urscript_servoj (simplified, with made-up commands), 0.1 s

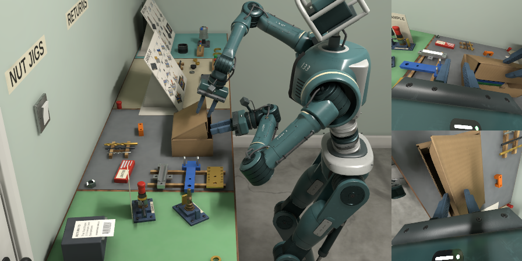R joints 115 22 -120 108 -95 60 -9, 482 -60 135, 37 3 -93, 93 8 37, 35. L joints 52 31 -88 135 -23 -108 82, 426 95 144, 96 9 -27, 9 -100 -4, 30. Torso joints 416. Base. Camera 265 1689 985, 13 -88 -47, -99 -13 -2
right: servoj([2.0158, 0.3830, -2.0896, 1.8810, -1.6598, 1.0532, -0.1492])
right: rq_move(173)
left: servoj([0.9020, 0.5363, -1.5379, 2.3645, -0.4026, -1.8922, 1.4287])
left: rq_move(184)
set_torso([0.416])
set_base([0.000, 0.000, 0.0000])

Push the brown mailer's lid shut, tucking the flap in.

right: servoj([2.0012, 0.3868, -2.1572, 2.0135, -1.9534, 1.0102, 0.1125])
right: rq_move(176)
left: servoj([0.9943, 0.6596, -1.3850, 2.3852, -0.1591, -1.7805, 1.3195])
set_base([0.000, 0.000, -0.0001])
